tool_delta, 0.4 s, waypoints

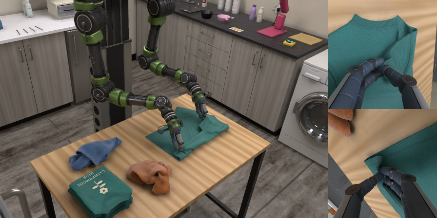R 131 998 1149, 32 87 -36, -29 46 84, 0, tips 0 -5 145, 12 4 147, -12 5 148. L 276 988 1407, 32 87 -37, 33 -47 -82, 0, tips 0 -2 143, 12 -5 147, -12 3 144. Base. Camera 1851, 3 56 83, 100 -5 0

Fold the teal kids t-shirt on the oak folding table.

R502503501501499500501t500531479i500472484m500472484 L497491504498501500500t500475481i500526484m500517489 B500500500
